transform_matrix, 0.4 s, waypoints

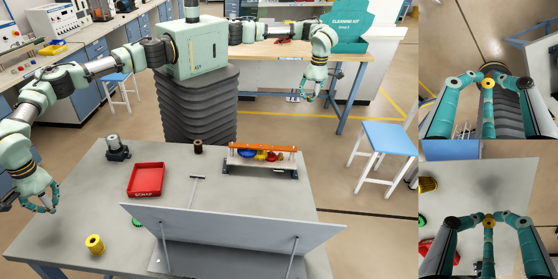R 302 -747 100, 1 0 -100, -98 -22 -1, 19, tips 0 -16 146, 16 9 146, -15 9 146. L 469 284 183, 0 0 -100, 79 -62 0, 19, tips 0 17 146, 16 -8 146, -15 -9 146. Base. Camera 961 -619 687, -64 46 -61, 60 80 -3
right matrix: 0.220 -0.975 0.013 0.302 -0.976 -0.220 0.001 -0.747 0.001 -0.013 -1.000 0.100; gripper: 0.019; thumb: 0.000 -0.016 0.146; index: 0.016 0.009 0.146; middle: -0.015 0.009 0.146
left matrix: 0.617 0.787 0.004 0.469 0.787 -0.617 0.001 0.284 0.003 0.003 -1.000 0.183; gripper: 0.019; thumb: 0.000 0.017 0.146; index: 0.016 -0.008 0.146; middle: -0.015 -0.009 0.146
base: 0.000 0.000 0.000

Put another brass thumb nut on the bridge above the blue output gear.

right matrix: 0.214 -0.977 0.002 0.306 -0.977 -0.214 0.003 -0.743 -0.003 -0.003 -1.000 0.100; gripper: 0.004; thumb: 0.000 -0.004 0.140; index: 0.001 0.001 0.137; middle: 0.000 0.000 0.138
left matrix: 0.617 0.787 -0.003 0.474 0.787 -0.617 0.001 0.287 -0.001 -0.003 -1.000 0.179; gripper: 0.004; thumb: 0.000 0.005 0.140; index: -0.001 -0.001 0.138; middle: 0.001 0.001 0.137
